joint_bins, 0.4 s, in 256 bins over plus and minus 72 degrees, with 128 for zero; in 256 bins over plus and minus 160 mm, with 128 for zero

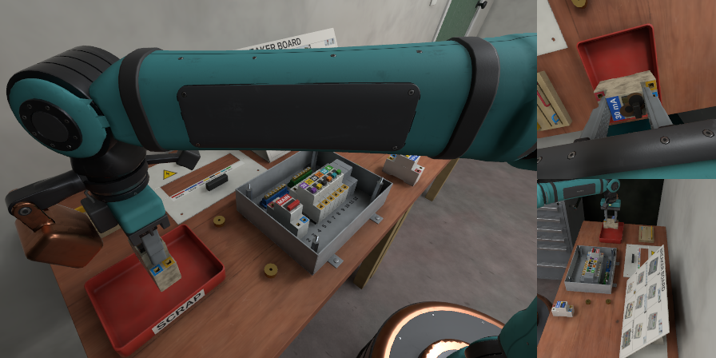R joints -19 12 83 0 85 -51, 743 231 119, 0 0 -100, -94 35 0, 44. Base. Camera 488 373 460, 31 -69 -66, -90 -43 3

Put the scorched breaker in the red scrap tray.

128 129 129 128 126 128 80 128 128 128
